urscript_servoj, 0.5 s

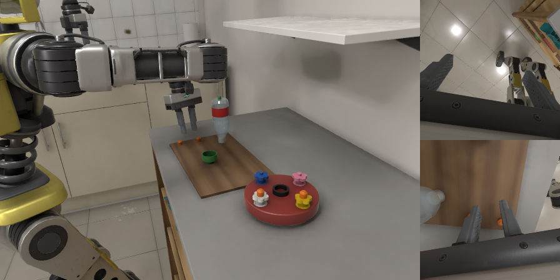R joints 84 24 -96 92 -98 93 -11, 443 -105 80, -4 -18 -98, -98 18 0, 30. L joints -9 122 18 99 122 -92 17, 374 402 323, 0 0 -100, 0 -100 0, 110. Torso joints 422. Base. Camera -189 -830 450, 65 65 -40, 68 -73 -7
servoj([1.4681, 0.4203, -1.6668, 1.6060, -1.7025, 1.6183, -0.1944]) # right
rq_move(186) # right
servoj([-0.1616, 2.1253, 0.3227, 1.7303, 2.1305, -1.6006, 0.3045]) # left
rq_move(0) # left
set_torso([0.422])
set_base([0.000, 0.000, 0.0000])

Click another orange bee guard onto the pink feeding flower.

servoj([1.4431, 0.2576, -1.6817, 1.2741, -1.7254, 1.5879, -0.3613]) # right
set_base([0.000, 0.000, 0.0003])
